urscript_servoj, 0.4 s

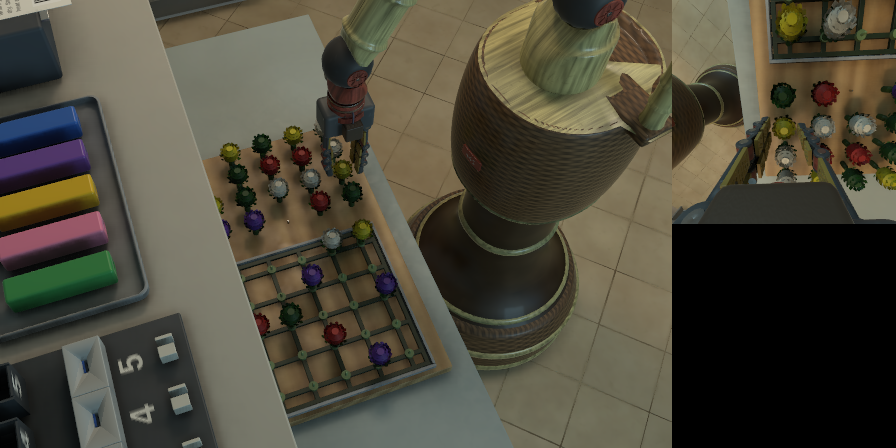R joints 8 9 36 107 0 28 -87, 478 -62 91, -1 0 -100, 98 -18 -1, 43. Torso joints 256. Camera 941 637 1272, -28 -43 -86, -86 51 2
servoj([0.1390, 0.1520, 0.6339, 1.8731, -0.0009, 0.4860, -1.5260])
rq_move(173)
set_torso([0.256])

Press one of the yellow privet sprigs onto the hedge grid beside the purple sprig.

servoj([0.1407, 0.1794, 0.6554, 1.8633, -0.0004, 0.4440, -1.5279])
rq_move(166)
